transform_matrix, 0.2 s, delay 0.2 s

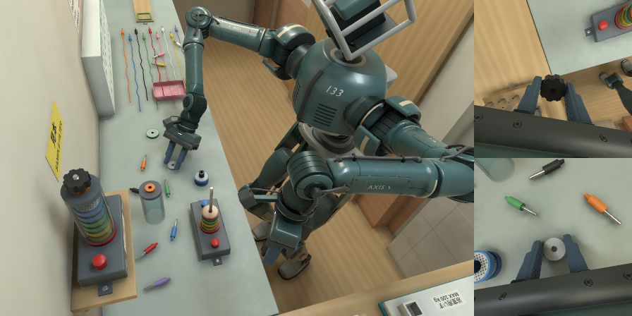R 520 -162 18, 55 27 -79, 43 -90 0, 33. L 525 326 256, 19 4 -98, -74 -65 -17, 35. Base. Camera 788 509 856, -42 -52 -74, -84 54 9
right matrix: 0.711 0.434 0.553 0.520 0.343 -0.901 0.267 -0.162 0.614 0.000 -0.789 0.018; gripper: 0.033
left matrix: 0.645 -0.739 0.195 0.525 -0.758 -0.651 0.041 0.326 0.097 -0.174 -0.980 0.256; gripper: 0.035
base: 0.000 0.000 0.000

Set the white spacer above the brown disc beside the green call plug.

right matrix: 0.718 0.434 0.544 0.520 0.345 -0.901 0.263 -0.162 0.604 -0.001 -0.797 0.019; gripper: 0.054
left matrix: 0.645 -0.739 0.194 0.525 -0.758 -0.650 0.041 0.326 0.096 -0.174 -0.980 0.256; gripper: 0.000
